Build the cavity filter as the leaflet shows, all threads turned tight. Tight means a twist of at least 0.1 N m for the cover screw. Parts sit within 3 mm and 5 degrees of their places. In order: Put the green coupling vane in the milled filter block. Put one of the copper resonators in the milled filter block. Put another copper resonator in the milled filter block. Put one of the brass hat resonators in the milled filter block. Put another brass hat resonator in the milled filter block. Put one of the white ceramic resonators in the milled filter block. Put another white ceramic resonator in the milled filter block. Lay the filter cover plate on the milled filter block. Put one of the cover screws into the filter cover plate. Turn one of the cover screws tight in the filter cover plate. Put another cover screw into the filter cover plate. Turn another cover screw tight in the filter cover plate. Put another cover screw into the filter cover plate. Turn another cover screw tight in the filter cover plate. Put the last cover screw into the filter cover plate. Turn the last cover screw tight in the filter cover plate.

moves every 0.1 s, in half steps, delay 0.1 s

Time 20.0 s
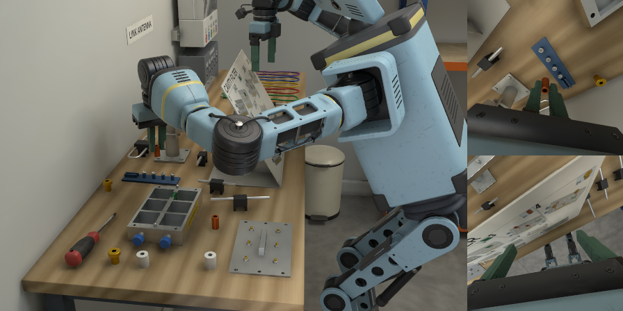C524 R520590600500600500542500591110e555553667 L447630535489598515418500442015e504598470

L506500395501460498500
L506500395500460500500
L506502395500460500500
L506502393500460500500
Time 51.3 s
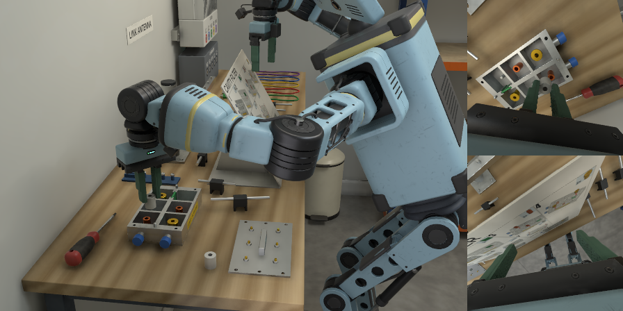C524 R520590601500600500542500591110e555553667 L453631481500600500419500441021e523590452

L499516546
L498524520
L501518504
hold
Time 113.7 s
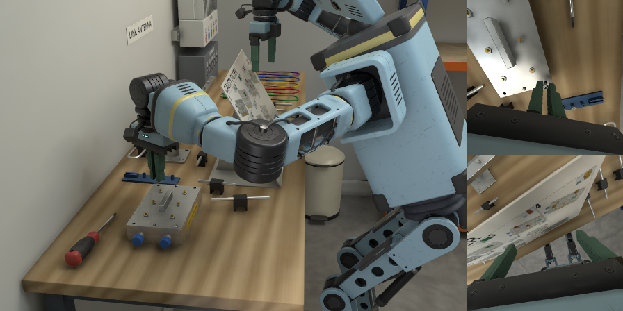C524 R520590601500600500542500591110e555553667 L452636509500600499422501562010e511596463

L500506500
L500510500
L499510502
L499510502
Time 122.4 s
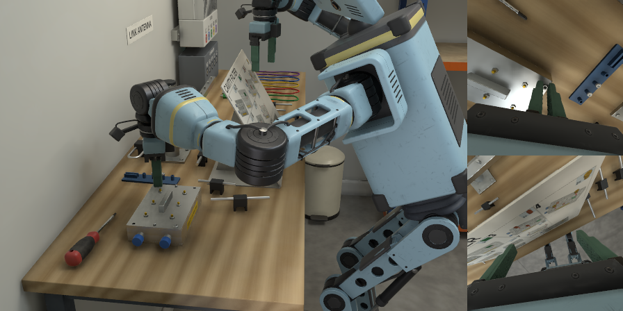C524 R520590601500600500542500591110e555553667 L452640509500600499507501600010e511597463

L501500498499594502510
L501498498500518500508
L500496500500434500500
L499496502500394500500
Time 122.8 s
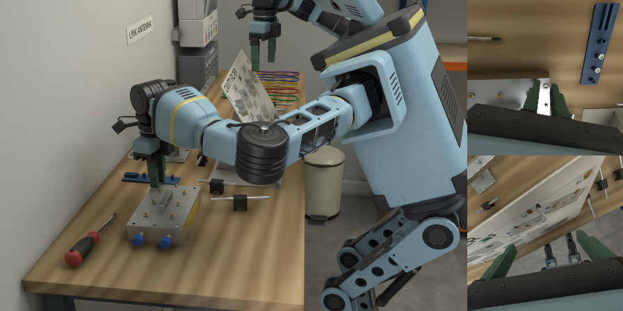C524 R520590600500600500542500591110e555553667 L452639509500600499522501598020e511597462

L499498502500388500500
L500498500500386500500
L500498500500384500500
L500500500501382498500
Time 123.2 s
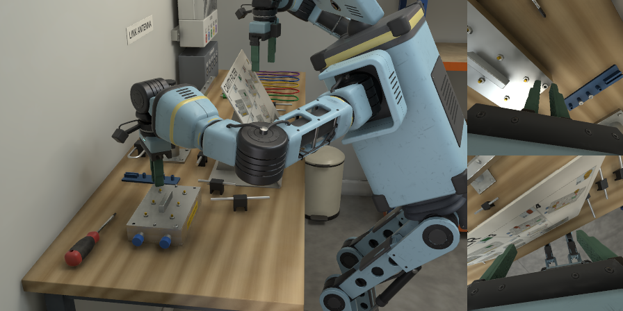C524 R520590601500600500542500591110e555553667 L452639509500600499440501580018e511597462

L500500500501382498500
L500500500500384500500e498494501
L500500500498382499500
L500500500500382500500
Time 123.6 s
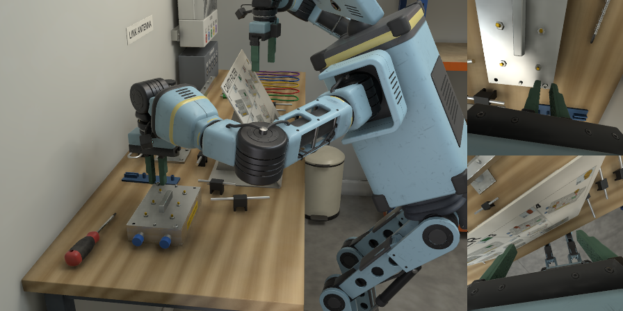C524 R520590601500600500542500591110e555553667 L452639509500600499400500504018e511597463

L500500500500382500500
L501500498500382500500
L500500500500382500500
L500500500500382500500
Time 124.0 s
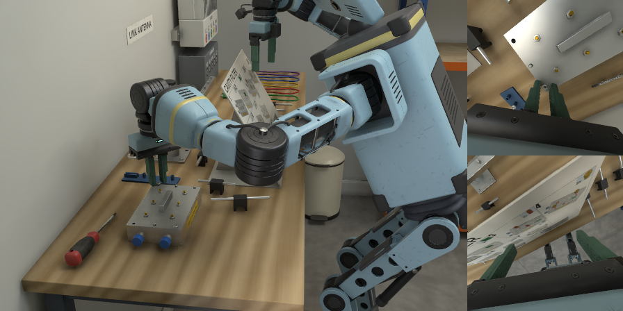C524 R520590601500600500542500591110e555553667 L452639509500600499434499424018e511598463

L500500500501384498500
L500500500501382498500e500498500
L500500500498380499500
L500500500498380499500
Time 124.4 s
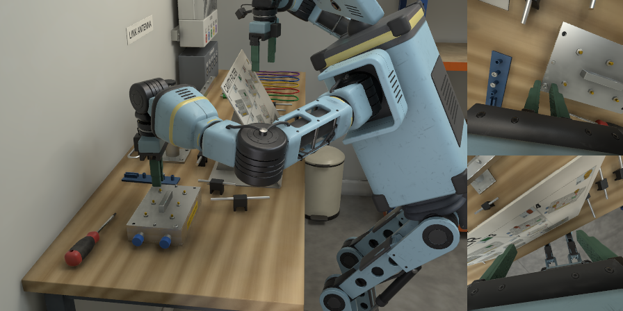C524 R520590601500600500542500591110e555553667 L452639509500600499517499401018e511598463

L500502500500382500500
L500502500500382500500
L500502500500380500500
L500504500501382498500e503496497
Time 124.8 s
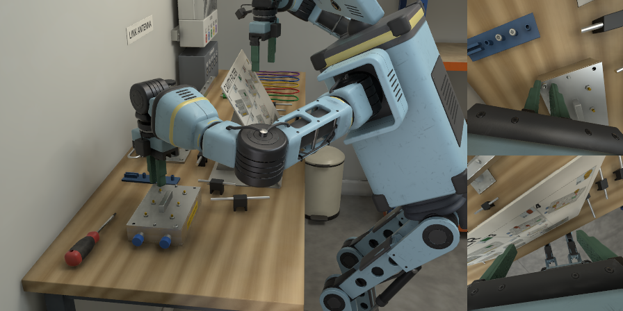C524 R520590601500600500542500591110e555553667 L452639509500600499588499452018e511598463

L500504500501384498500
L500500500500380500500
L500502500498384499483
L500500500498422499500
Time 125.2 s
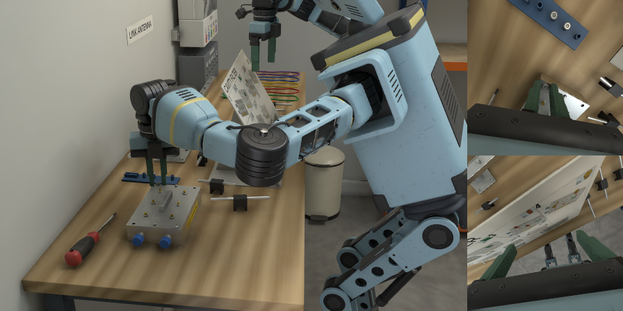C524 R520590601500600500542500591110e555553667 L452640509500600499593500537012e511598463

L499500502500470500500
hold
hold
hold
L500500500500550500500
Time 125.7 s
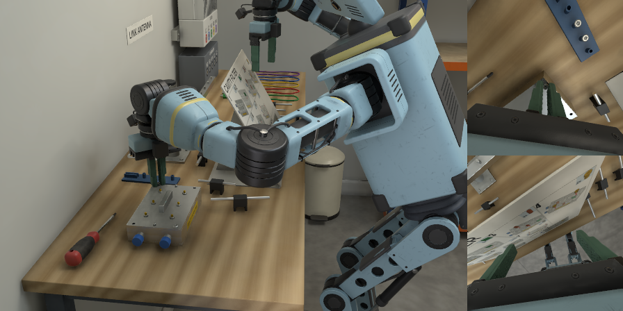C524 R520590600500600500542500591110e555553667 L452640509500600499587500549010e511598463

L500500500502600501500
L500500500502618501500
L499500502500618500500
L499500502500616500500e498494501
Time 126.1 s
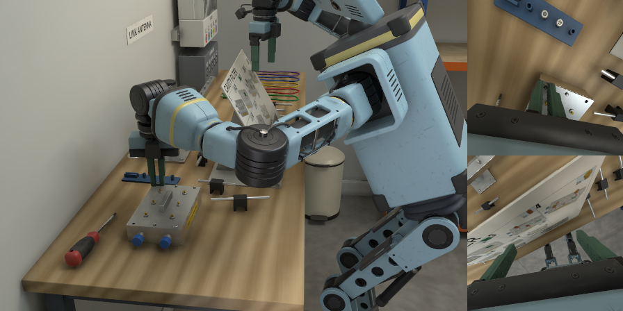C524 R520590601500600500542500591110e555553667 L452640509500600499598499481010e511599463

L502500501500616500500
L502500501502618501500
L502500501502618501500
L502500501500618500500
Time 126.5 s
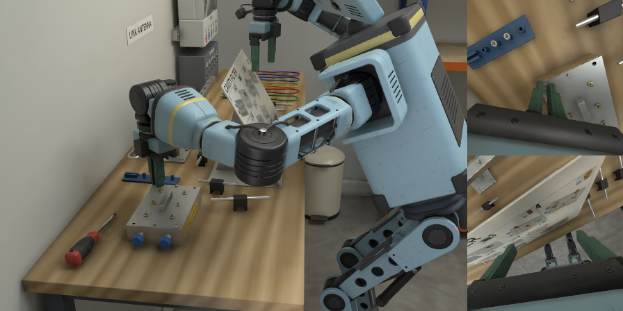C524 R520590601500600500542500591110e555553667 L452640509501600499548499412010e511598463

L502500501500618500500
L502500499500618500500
L502500499500618500500
L502500499500618500500
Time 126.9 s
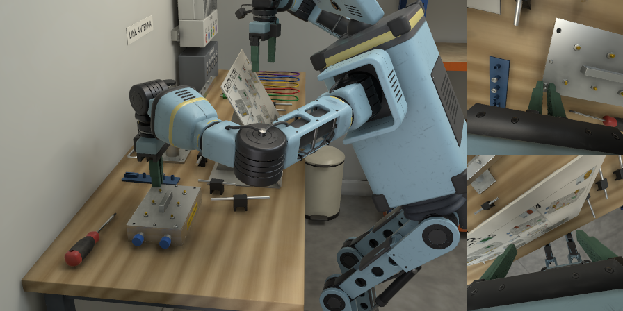C524 R520590601500600500542500591110e555553667 L452640509500600498462499408010e511598463

L502500499500618500500e501492498
L501500498500620500500
L501500496500620500500
L501500496500618500500
